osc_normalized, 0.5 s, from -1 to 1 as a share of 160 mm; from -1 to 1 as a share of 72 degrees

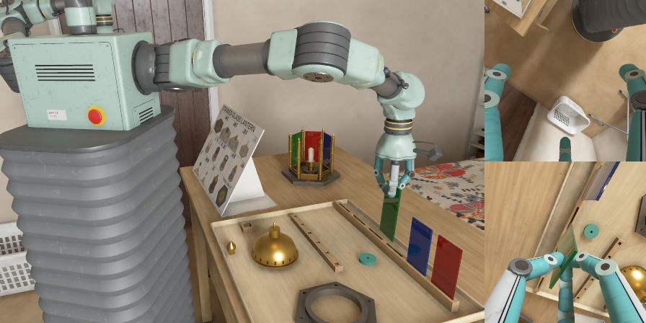R 102 -725 956, 0 -1 -100, -43 90 0, 1, tips 0 -11 146, 7 4 145, -5 4 146. L 408 189 1205, 0 0 -100, -98 -22 0, 142, tips 0 82 147, 71 -41 147, -71 -41 147. Base. Camera -814 -596 1371, 90 24 -35, 24 -97 -4

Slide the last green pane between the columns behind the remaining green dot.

[0.700, 0.257, 0.004, -0.005, 0.006, -0.197, 0.99, 0.000, 0.000, 0.000, 0.000, 0.000, 0.000, 0.000, 0.000, 0.000, 0.004, -0.001, -0.001, 0.000, 0.000, 0.000, -1.00, 0.000, 0.000, 0.000, 0.000, 0.000, 0.000, 0.000, 0.000, 0.000, 0.000, 0.000, 0.000]
